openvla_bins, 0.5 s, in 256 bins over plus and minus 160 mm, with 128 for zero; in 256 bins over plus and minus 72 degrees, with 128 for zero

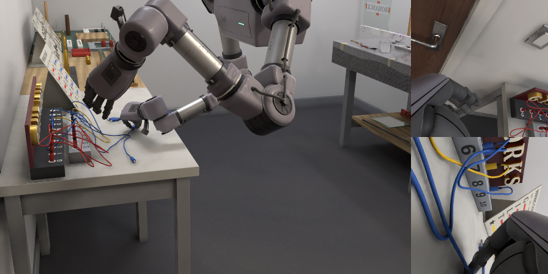R -277 -44 1993, 0 40 92, -94 -32 14, 0, tips 13 35 125, 21 57 127, 5 44 74, -11 41 65, -27 38 59. L -210 -119 1162, -1 13 99, 78 -61 9, 96, tips 15 12 123, 26 -105 124, 5 -106 125, -16 -106 122, -40 -102 103. Base. Camera 648, 0 -94 -34

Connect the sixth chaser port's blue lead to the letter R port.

128 119 125 128 128 128 1 128 130 127 128 128 128 128 128 123 128 128 125 128 128 124 128 128 128 128 128 128 255 128 128 128 128 128 128 128 128 128 128 128 128 128 128 128 128 128 128
